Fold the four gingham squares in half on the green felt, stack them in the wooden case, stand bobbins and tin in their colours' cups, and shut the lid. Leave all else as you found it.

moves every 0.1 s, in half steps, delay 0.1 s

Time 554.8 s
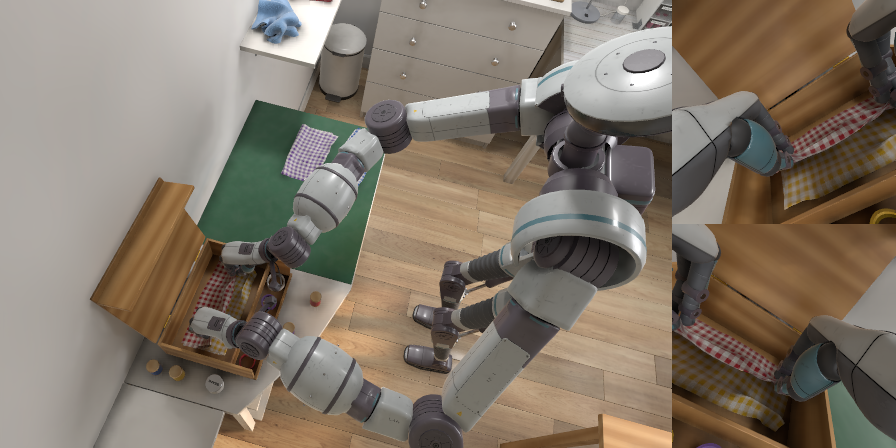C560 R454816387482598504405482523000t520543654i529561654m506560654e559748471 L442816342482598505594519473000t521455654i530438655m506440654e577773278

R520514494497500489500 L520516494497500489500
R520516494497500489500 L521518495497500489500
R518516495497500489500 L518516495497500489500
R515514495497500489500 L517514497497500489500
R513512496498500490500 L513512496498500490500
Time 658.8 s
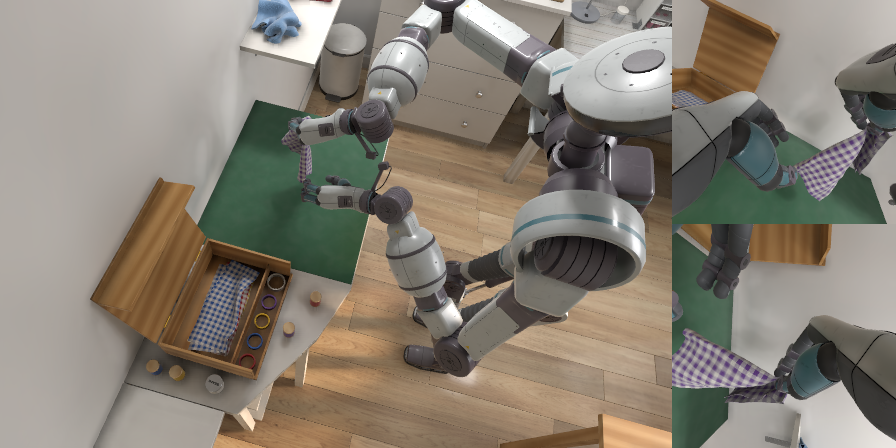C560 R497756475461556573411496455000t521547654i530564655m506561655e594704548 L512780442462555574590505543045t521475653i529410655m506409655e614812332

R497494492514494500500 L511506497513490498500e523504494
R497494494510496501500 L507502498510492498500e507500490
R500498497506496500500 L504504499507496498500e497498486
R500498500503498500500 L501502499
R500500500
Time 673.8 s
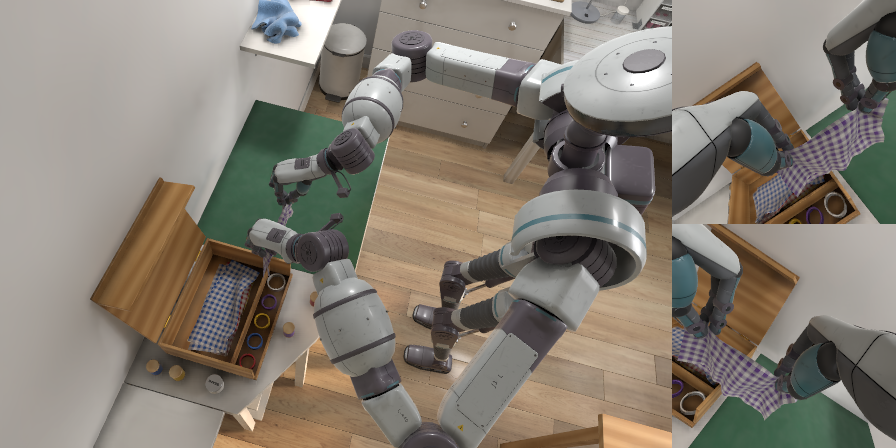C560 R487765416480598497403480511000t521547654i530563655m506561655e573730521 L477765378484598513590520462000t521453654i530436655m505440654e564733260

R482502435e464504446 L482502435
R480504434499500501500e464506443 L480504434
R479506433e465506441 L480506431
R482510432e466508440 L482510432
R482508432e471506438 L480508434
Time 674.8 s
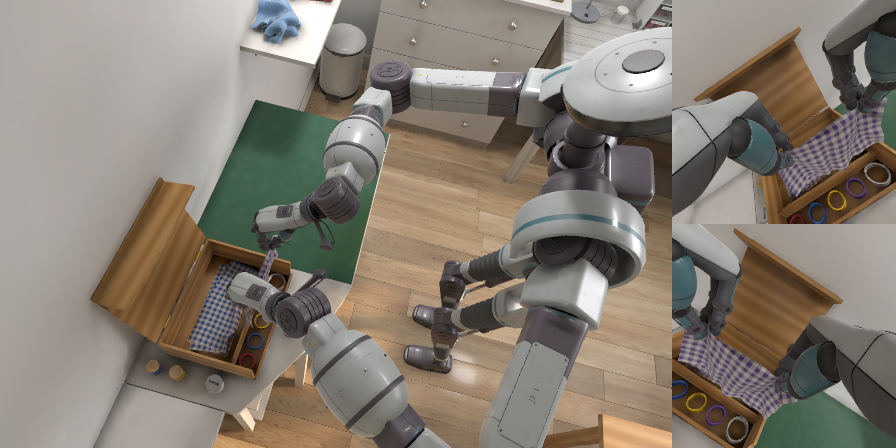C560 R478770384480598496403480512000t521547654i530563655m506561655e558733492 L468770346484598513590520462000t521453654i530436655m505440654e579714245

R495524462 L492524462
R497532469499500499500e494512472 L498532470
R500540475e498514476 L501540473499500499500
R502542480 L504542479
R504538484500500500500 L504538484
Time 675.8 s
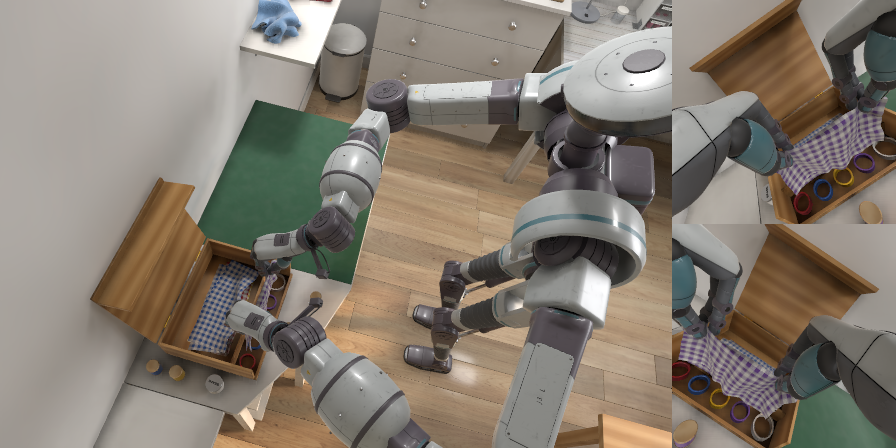C560 R478783375482598496402482512000t521547654i530563655m506561655e557739483 L468783337486598512591518462000t521453654i530436655m505440654e582712243

hold
hold
hold
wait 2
R500504500 L500504500
R500510500 L500510500
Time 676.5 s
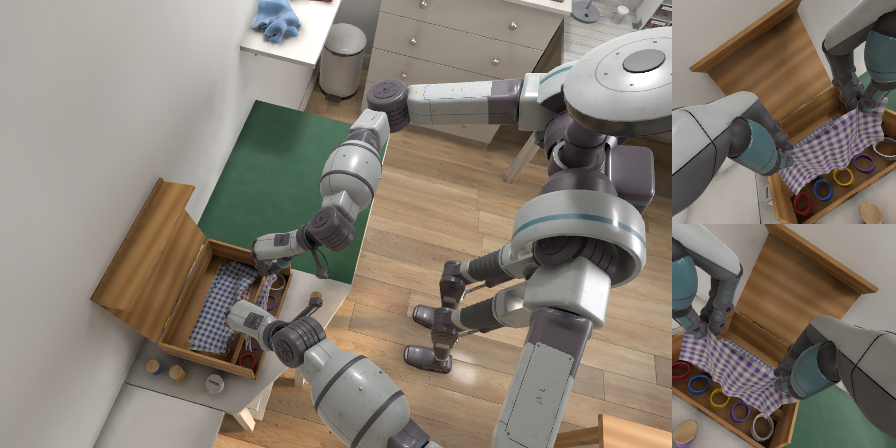C560 R478783375481598496402482512000t521547654i530563655m506561655e558740483 L468783337485598512591518462000t521453654i530436655m505440654e582712243

R501518499 L501518501
R501522501 L501522501501500499500
R501528501e503508500 L501528501
R500530503e503508500 L500530500
R499528501e504510499 L500530500
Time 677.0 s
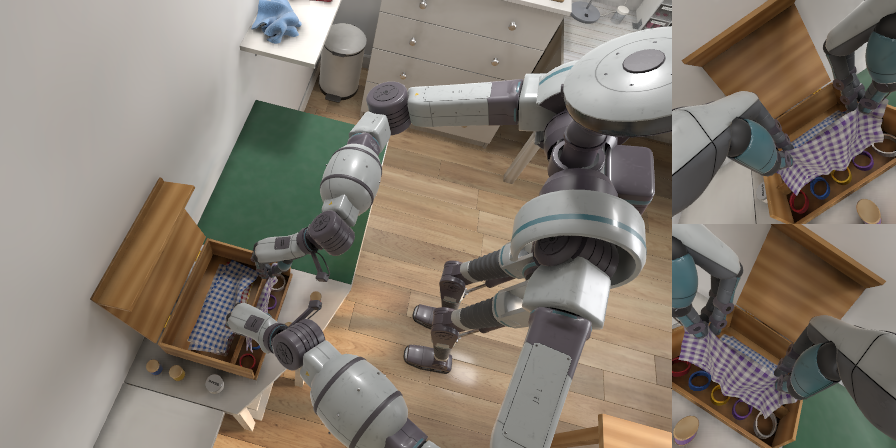C560 R479789375482598496402482512000t521547654i530563655m506561655e558742483 L469789337486598512591518462000t521453654i530436655m505440654e582715244

R496524501e504510499 L497524500
R489516503 L490516504
R479512505 L479512507
R466508509 L468508511
R459510511 L462510511
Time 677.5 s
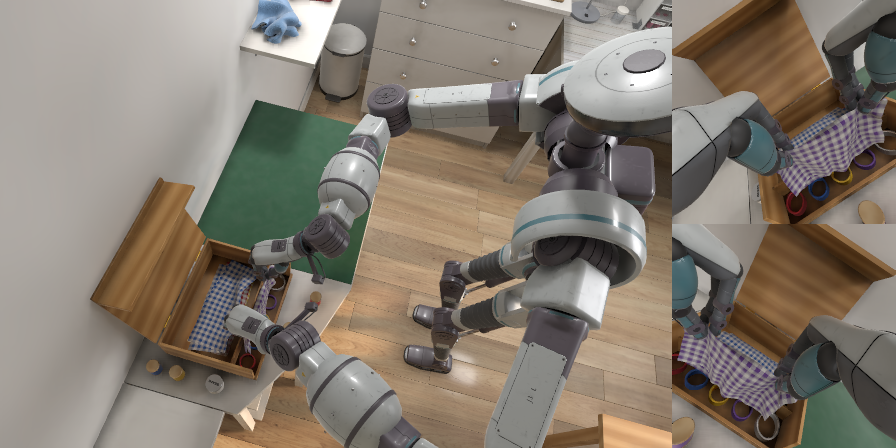C560 R474793376482598496402482512000t521547654i530563655m506561655e559743482 L465793338486598512591518462000t521453654i530436655m505440654e579720246

R456508514e494492494 L456508511
R458508512e494490494 L455508512
R461508512 L459508514
R465512511 L463512512
R468514511500500503500 L468514508500500503500
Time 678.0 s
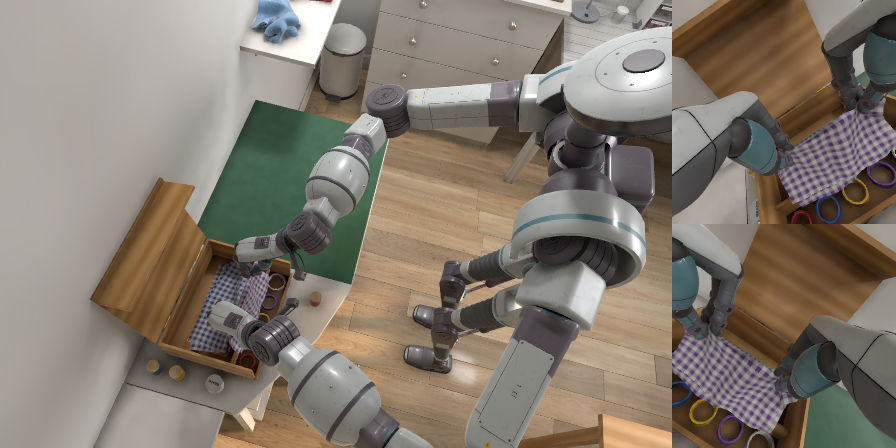C560 R463796379482598496402482512000t521547654i530563655m506561655e558742480 L454796341487598512591517462000t521453654i530436655m505440654e573729252

R471516510 L469514509
R472518509500500503500 L471516510e482516519
R472518509 L471518510501500501500
R473518508 L470518508
R473520508500500503500e497502492 L473520508500500503500
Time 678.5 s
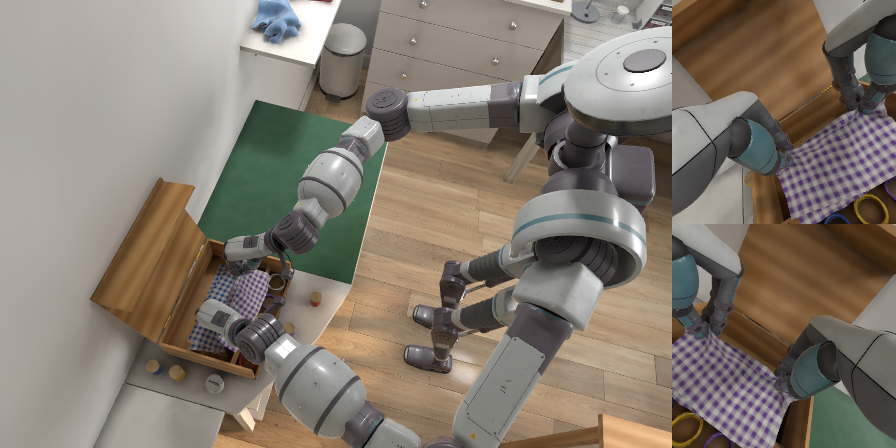C560 R457800381481598496402481512000t521547654i530563655m506561655e558743478 L447800343486598513591519462000t521453654i530436655m505440654e568734257

R473520508e496502493 L475520506
R475520509500500503500e498502493 L476520508501500504500
R478520509499500504500 L476520508501500504500
R477520506500500506500 L478520509501500504500
R480524506 L479524507501500504500
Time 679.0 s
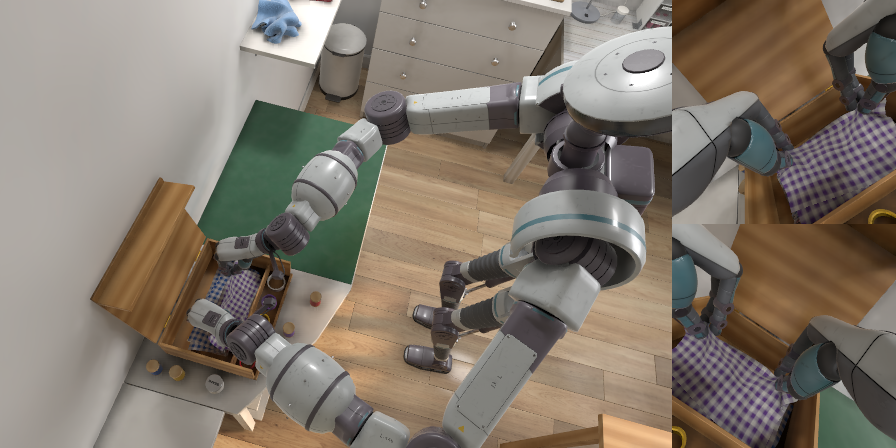C560 R450805383478597496403478511000t521547654i530563655m506561655e558744475 L440805345483598514590521462000t521453654i530436655m505440654e565739262

R480522506501500504500 L479524505501500504500
R480522506500500506500 L480524503501500504500
R482524505500500506500 L482524505501500504500
R483526506500500506500 L482524505501500504500
R485524505500500506500 L483524506501500504500
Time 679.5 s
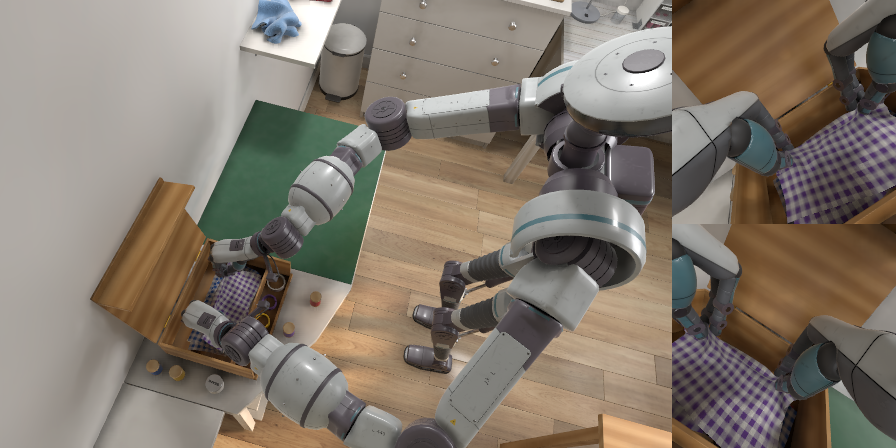C560 R445811384474597497404475511000t521547654i530563655m506561655e558747472 L435811347480597516589525462000t521453654i530436655m505440654e563744266

R485526505500500506500e500506489 L485524505503500506500
R486522503 L486522503503498506500
R489518503501500504500 L487518502
R492516503501500504500 L492516503500500503500
R493512502 L493512502500500503500
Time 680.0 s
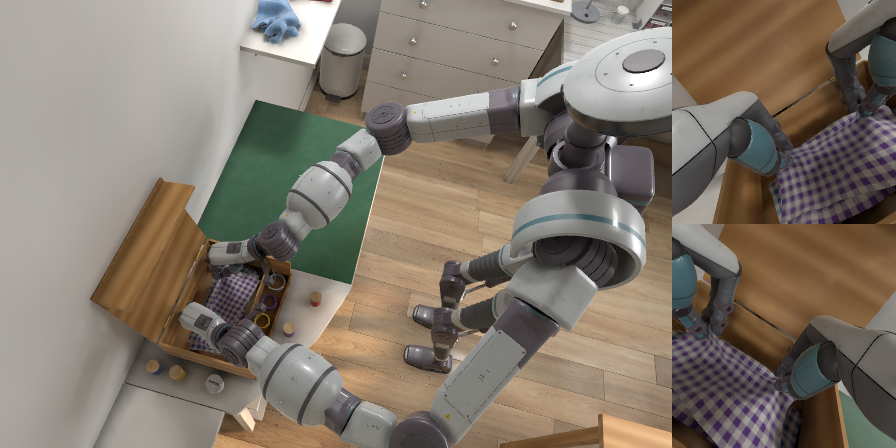C560 R442816385471596498405471511000t521547654i530563655m506561655e559749470 L432816347477596517588528463000t521453654i530436655m505440654e562748269

L496508501500500503500
hold
R500502500
hold
hold
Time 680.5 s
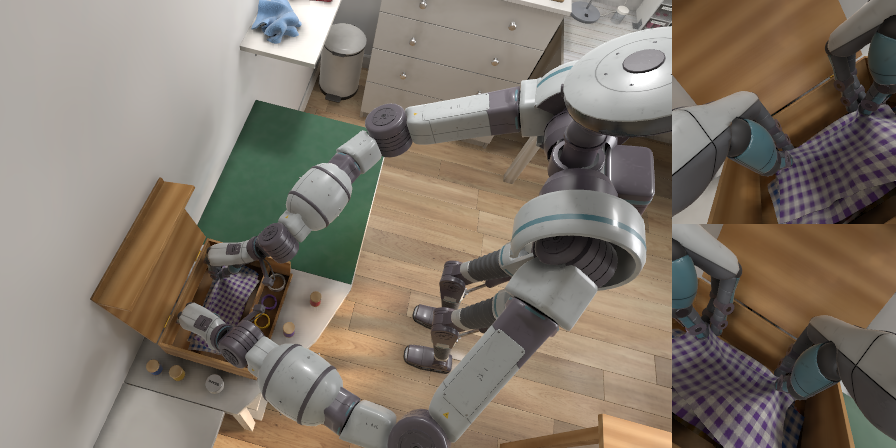C560 R441817385470595498405471511000t521547654i530563655m506561655e559749469 L431817348475595517588529463000t521453654i530436655m505440654e562749270

hold
R500502503500502503500 L500504500
R500506503 L499506501501500501500
R499510501 L499510501
R497510500500500503500 L497510500500500503500
R499510501 L497508500500500503500
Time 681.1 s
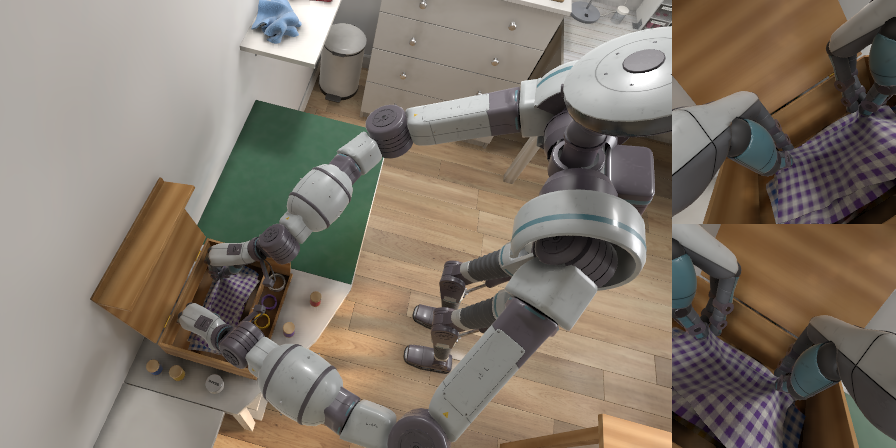C560 R441818386469595498405469512000t521547654i530563655m506561655e559750469 L431819348475595518588530463000t521453654i530436655m505440654e562750271

R500510503 L499508501
L500502500501500501500
hold
hold
hold
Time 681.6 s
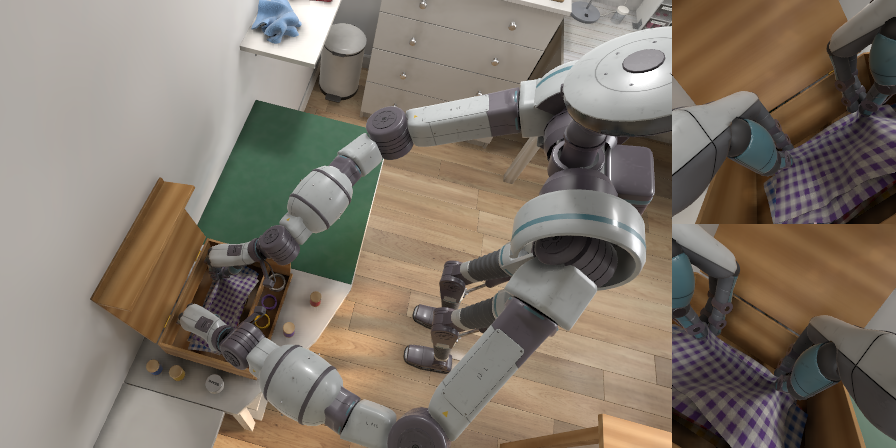C560 R441820386468595498406468512000t521547654i530563655m506561655e560751469 L431820348473595518587532463000t521453654i530436655m505440654e563751271

Rt501511496i499492497m500499498 Lt501490497i499509497m501501499
Rt501504498i500501499m500505499 Lt501497498i500500499m501494500
Rt501496499i500509499m500513500 Lt501505499i500492499m500487500
Rt501493500m500513501 Lt501507499i500493498m500487500
Rt501491500i500513500m500511501 Lt501509500i500487499m500488500
Rt500495500i500508500 Lt500505500i500492500m500494500
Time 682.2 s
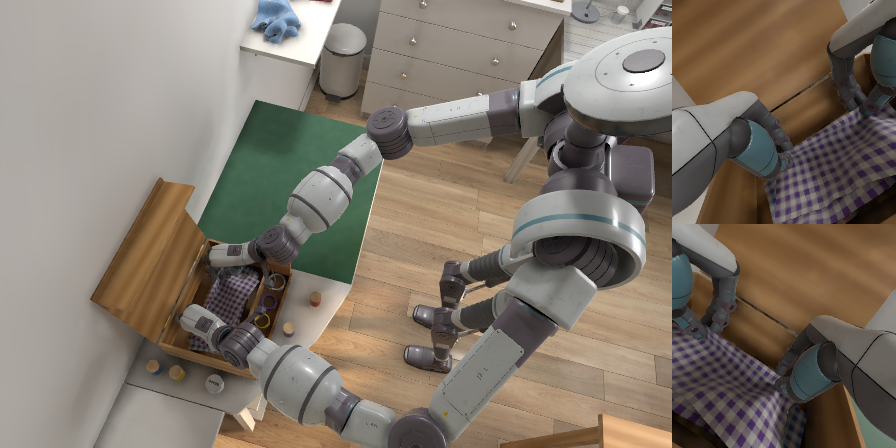C560 R441820386468595498406468512009t522542653i530571654m505573655e560751469 L431820348473595518587532463009t522458653i530430654m506427654e563751271

Li500495501
hold
Ri500500501m501503500
hold
Rm500503500
Rm500503500
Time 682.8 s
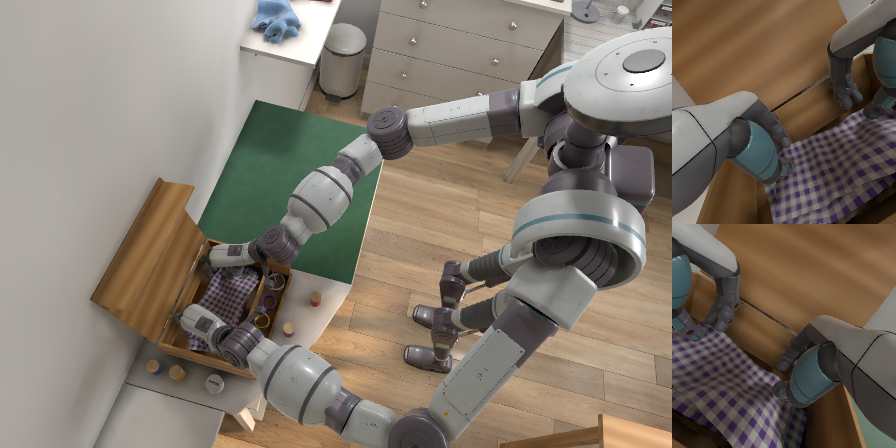C560 R441820386468595498406468512018t522539653i530577655m506577654e560751469 L431820348473595518587532463017t522461653i530423655m506423654e563750271

hold
hold
Rm500501501
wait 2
Rm500499500
hold
Rm500498499 L497500500
R497498500500500503500m500499500 L497500500501500501500
L497498500500500503500
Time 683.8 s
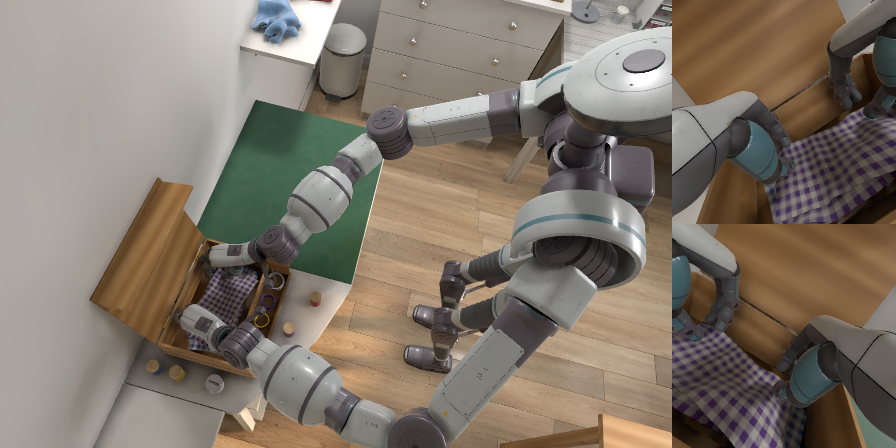C560 R440820386467595498406468512018t522539653i530577655m506577654e560751469 L430820348473595518587532463017t522461653i530423655m506423654e562751271

R496496501501500504500 L497496500501500504500
R496492501500500506500 L494490500503500506500
R494488503502500507500 L494488500503500506500
R494484503502498507500m499500500 L494484500502500507500
R496480501 L496480501
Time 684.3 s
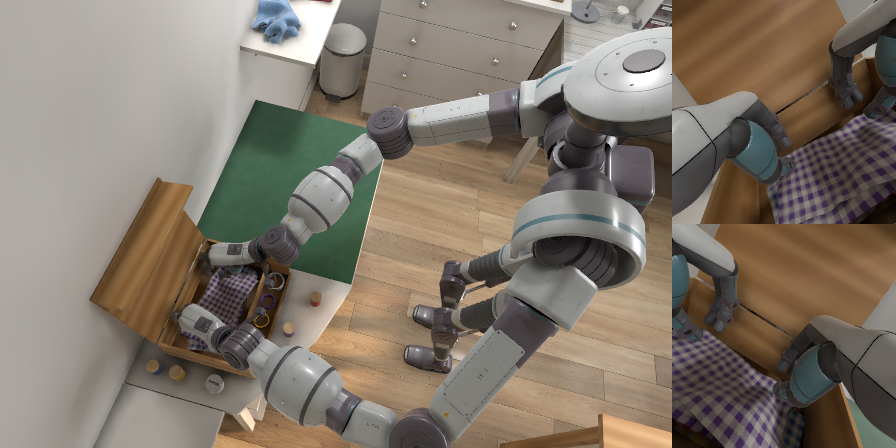C560 R439817386463593499408463511017t522539653i530577655m506577655e560751469 L429817348469593520586537464017t522461653i530423655m506423654e563751271

R497474503500500503500e495486511 L497476500501500504500
R497470500500500503500e493484510 L497470500
R500468500500500500500e493482510 L500470500500500500500
R504468499500500494500e493482510 L503466500499500496500
R508462497500500492500e492478511 L510464498497500492500
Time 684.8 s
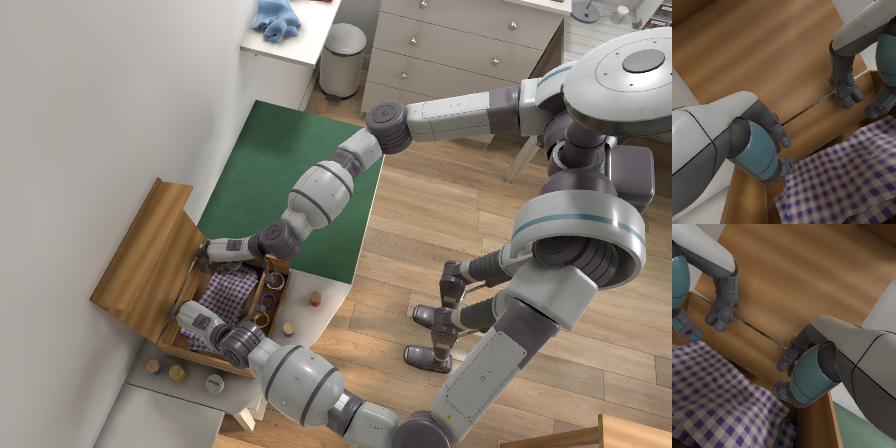C560 R439810387462593498408463511017t522539653i530577655m505576655e559748472 L429810348468593520585537464017t522461653i530423655m506423654e564749269

R514462494498500490500e493478513 L515462495496500490500
R520464494498500490500e493480513 L520462494496500490500
R521464493498500490500e493480513 L523464494496498490500
R524468492498502487500 L525470491494498489500
R524468492500504486500 L525470491494496489500
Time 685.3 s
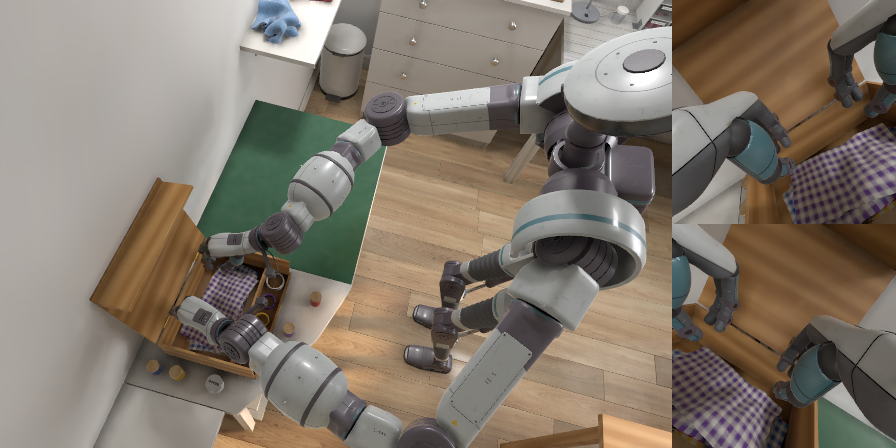C560 R444801385471596497405471512017t522539653i530577655m505576655e557743475 L434801347476596516589529463017t522461653i530423655m506423654e564742264

R528470494503506486500 L525470488493494487500
R531474494503506486500 L528474488491494489500
R534474497503506486500 L529472487491494489500
R537476499501506484500 L534476485491494489500
R538478501503506486500e496484507 L535478484493494487500
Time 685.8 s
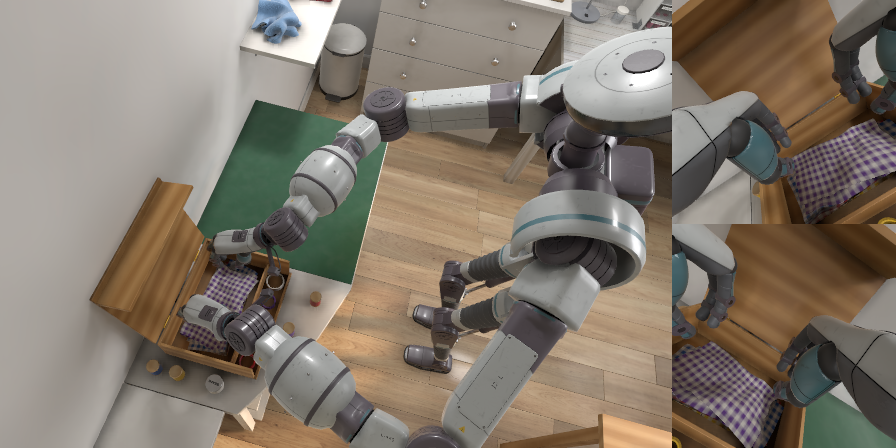C560 R453794384482598500403483516017t522539653i530577655m505576655e556740476 L442794343484598508593518467017t522461653i530423655m506423654e565736260

R538480501501506487500e496484507 L535482484494496489500
R535484501501504490500 L531484482494496492500
R530488501501504490500 L525488485494496492500
R521494501501502493500 L520494491496498493500
R514496500500502494500 L511496494
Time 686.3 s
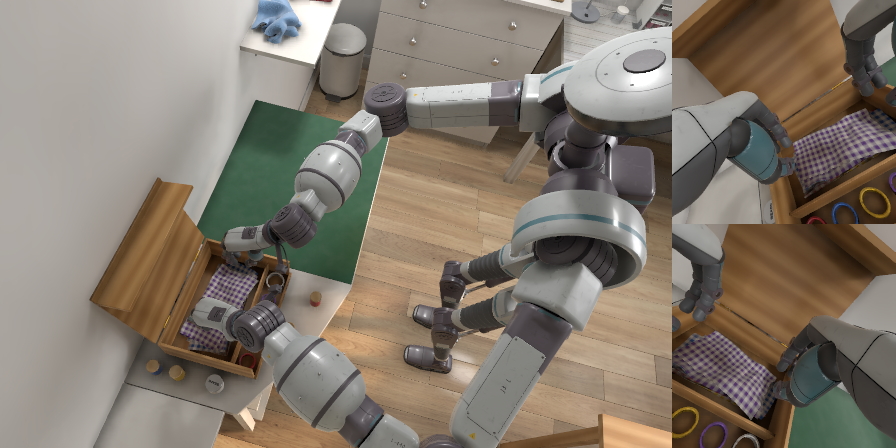C560 R461791384490600501403490520017t522539653i530577655m505576655e555738478 L450791339491600503595509470017t522461653i530423655m506423654e568731257

R507498501 L507498496499500499500
hold
hold
hold
R501500504 L501502501t500502500i500498500m500497500
R506500511501498501500 L507500501t500506500i500494500m500494500
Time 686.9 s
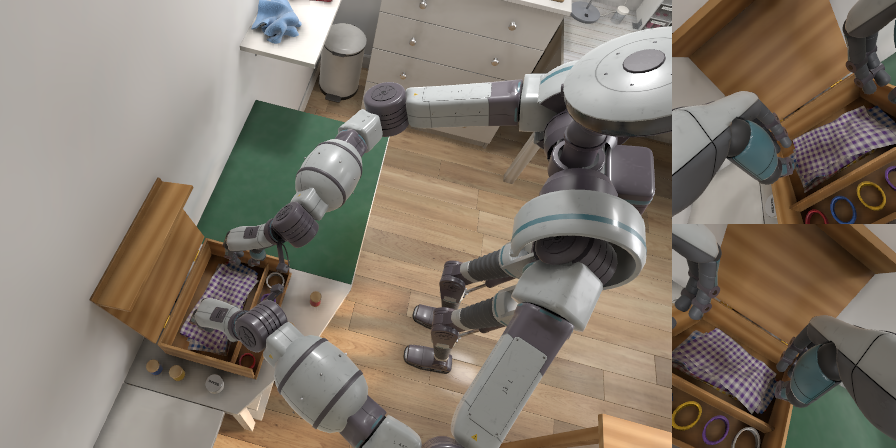C560 R462790385492600501402492521017t522539653i530577655m505576655e555738478 L450790339492600502595508470017t522461653i530423655m506423654e568731256

R512500520501494501500 L516500501500498500500t500509500i500491500m500491500
R518500528500492503500 L523500502t500511500i500489500m500490500
R523500536500490503500e517500555 L531502502t500511500i500489500m500489500
R528502543500490503500e520498563 L534500502t500510500i500490500m500490500
R529500548501488504500e525498569 L537500502500498500500e517478483
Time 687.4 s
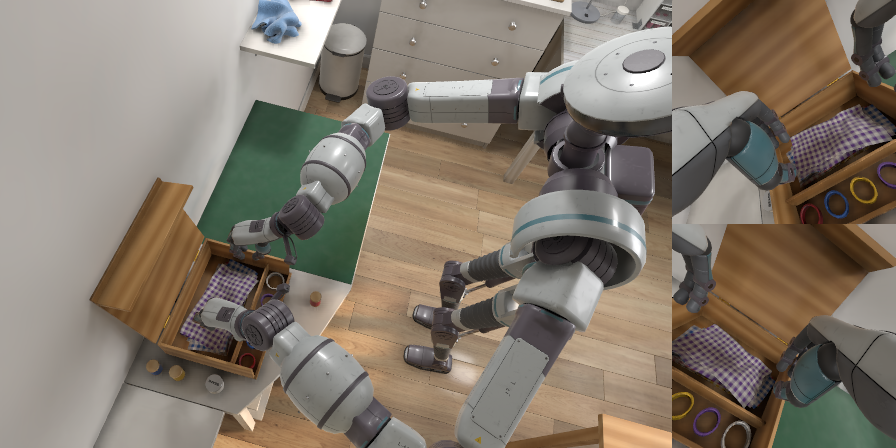C560 R466790391489599501402489514017t522539653i530577655m505576655e559738489 L456791339492600502595509470044t521474653i530409655m506409654e571729253

R532500547500486506500e530502570 L541504503
R532500547500486506500e531500569 L541504503
R533504546500486503500 L540506505500498500500
R532502542500486503500 L538504503
R530502540500486506500 L538506503
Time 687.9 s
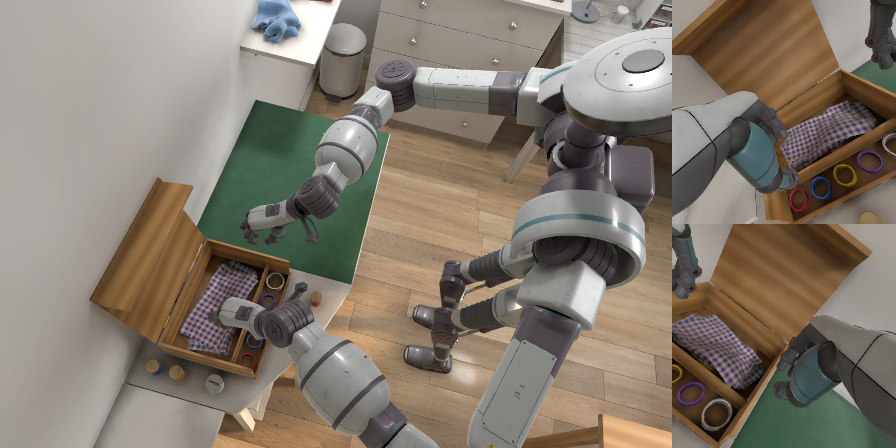C560 R474791403485599500401485503017t522539653i530577655m505576655e567738506 L466791340491600502596509472054t521479653i530405655m506404654e576724249

R530504538500486506500 L537506505
R532504536501486504500e534494555 L537506505500498500500
R532504533500486503500e534490552 L535506506
R530504532499486504500e535492550 L534508505
R529510531499484504500 L535510506
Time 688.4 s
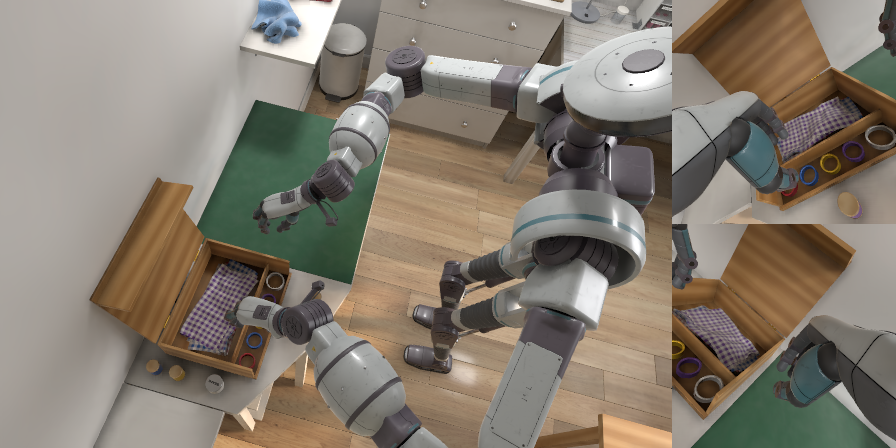C560 R482791412480598499402480490017t522539653i530577655m505576655e575737520 L475793341491600502596510473054t521479653i530405655m506404654e579721246

R530514529499482504500 L535514506501498499500
R532518528499482504500 L534516508
R532522528497482503500 L534518508
R532528525497482503500 L534520508
R532530525499482504500 L533522506
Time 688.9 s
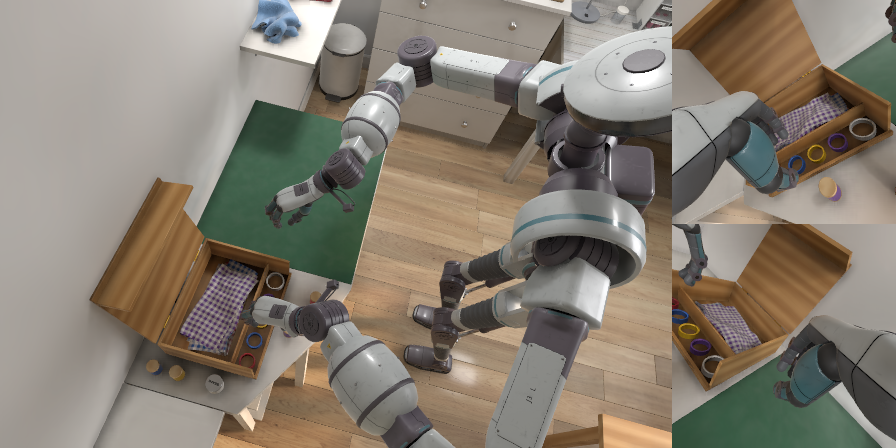C560 R489796419477597494406476476017t522539653i530577655m505576655e586738531 L484797343491600503596510474054t521479653i530405655m506404654e582719244

R533536523499482504500e540502536 L533526509
R532536522499482504500 L531528508500498500500
R530538518497482503500 L530526509
R527538515497482503500 L528528508
R524534512497486503500 L524524507
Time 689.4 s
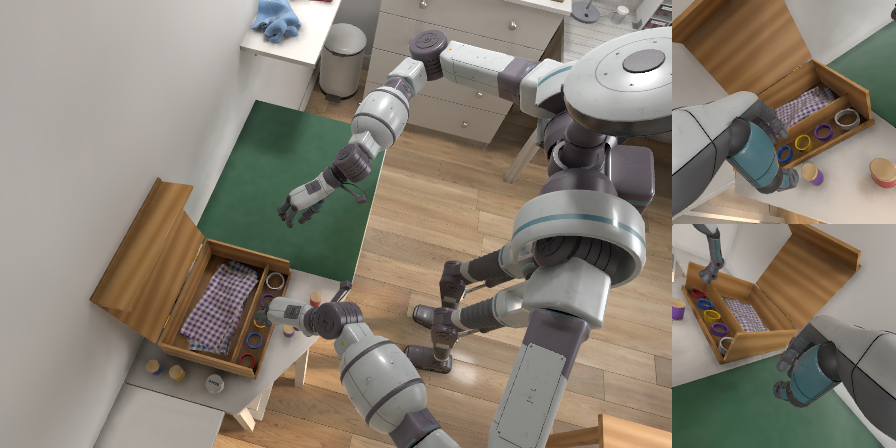C560 R497805424475596489412473461017t522539653i530577655m505576655e595740539 L492803346491600503596510475054t521479653i530405655m506404654e584720244

R520528508499488501500 L520520505
R514518505499492501500 L513512504
R509512505 L509508503
R506508503500498500500 L504506501
hold
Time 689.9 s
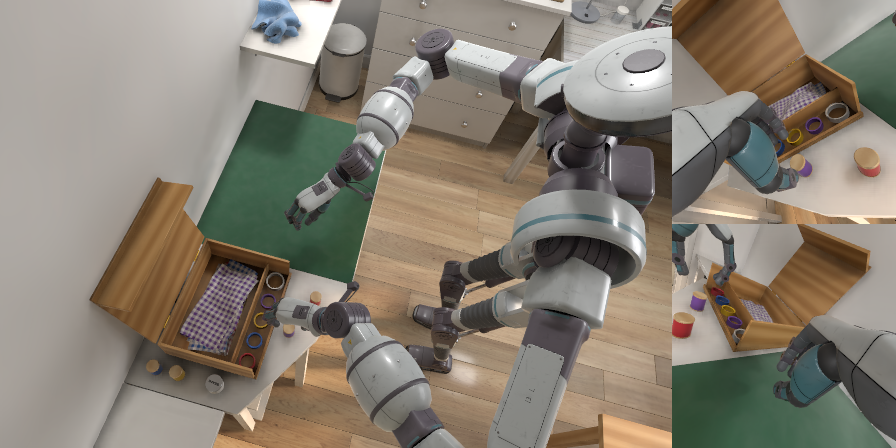C560 R501810426474596486416471455017t522539653i530577655m505576655e599741541 L496807347491600503596510475054t521479653i530405655m506404654e584722244

hold
hold
L499504501
L499508504
L497514506
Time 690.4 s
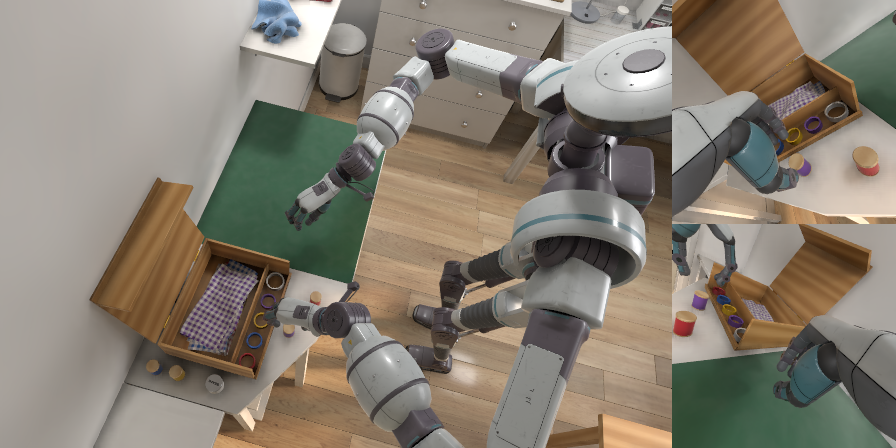C560 R501810426474596486416471455017t522539653i530577655m505576655e599741541 L495808347491600503596510475054t521479653i530405655m506404654e584723244

L496518507
L496522507
L496526507
L497528506
L499530504
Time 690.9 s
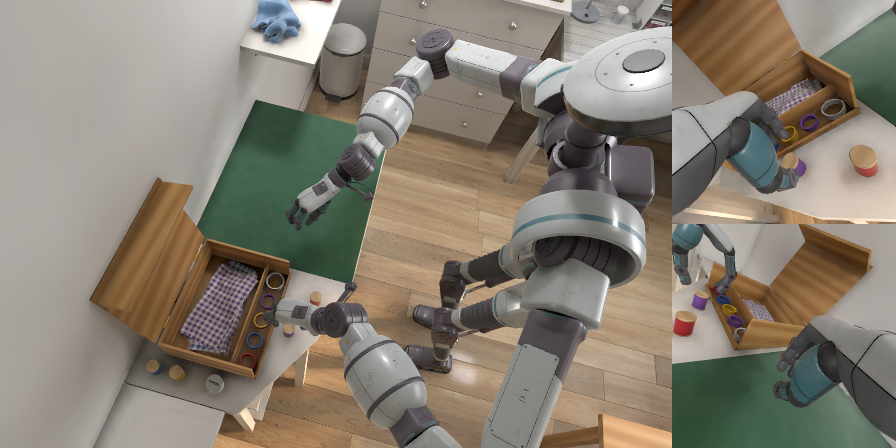C560 R501810426474596486416471455017t522539653i530577655m505576655e599741541 L495814349491600503596509475054t521479653i530405655m506404654e583728246

L499530501
L499528499
L500526500e497512506
L501524501e497510506
L501518501e499508504
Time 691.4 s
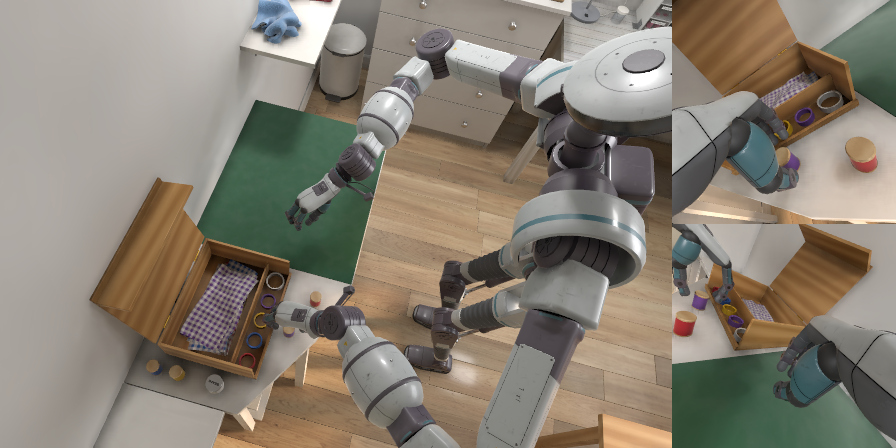C560 R501810426474596486416471455017t522539653i530577655m505576655e599741541 L495821349491600503596509475054t521479653i530405655m506404654e583732248

L499510499e500506503
Le500502500
L500502500
hold
hold
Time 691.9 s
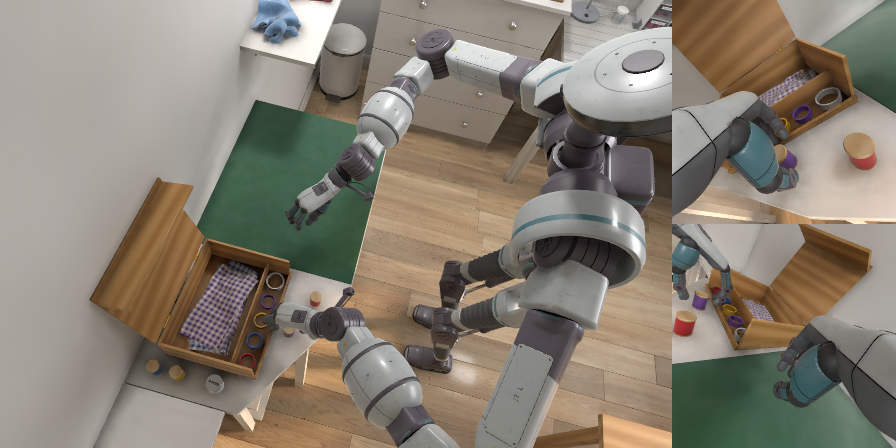C560 R501810426474596486416471455017t522539653i530577655m505576655e599741541 L494822349491600503596510475054t521479653i530405655m506404654e583733248

hold
Lt500496500i500503500m500503500
Lt500493500i500507500m500506500
Lt500490500i500510500m500509500
Lt500490500i500511500m500511500
Lt500491500i500511500m500511500
Lt500492500i500505500m500506500
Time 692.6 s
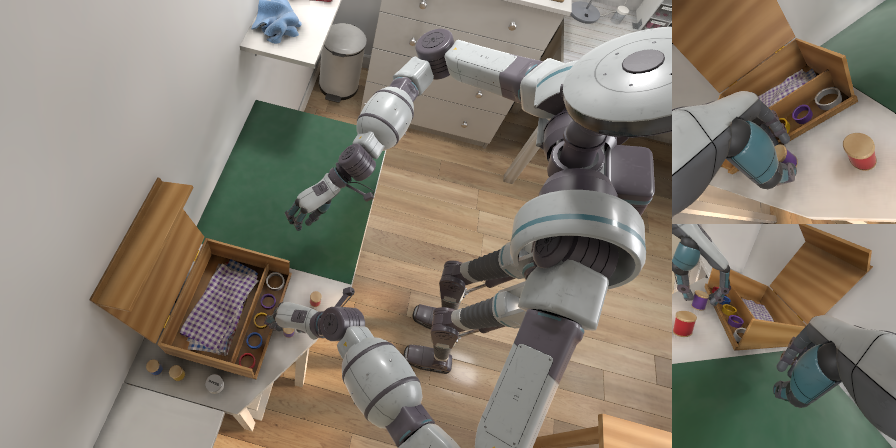C560 R501810426474596486416471455017t522539653i530577655m505576655e599741541 L494822349491600503596510475029t522467653i530418655m506417654e583733248

Lt500501500i500505500m500501500
Lt500501500i500501500
Lt500497499i500503499m500502499
Lt500493498i500504498m500503499
hold
